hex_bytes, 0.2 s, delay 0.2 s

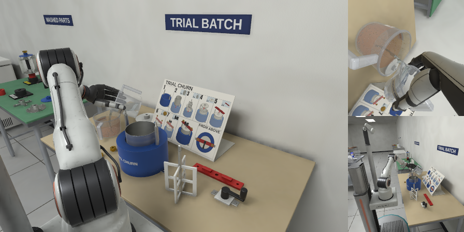R -291 484 1128, 92 38 11, -23 29 93, 105, tips 22 1 179, 30 125 178, 6 129 179, -18 122 173, -39 124 155. Base. Camera 641, -1 44 90, 100 3 0

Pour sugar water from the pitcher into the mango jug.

7F27FC7F481A7AF7FE576800800800800800800800800800800800800800800800800800800
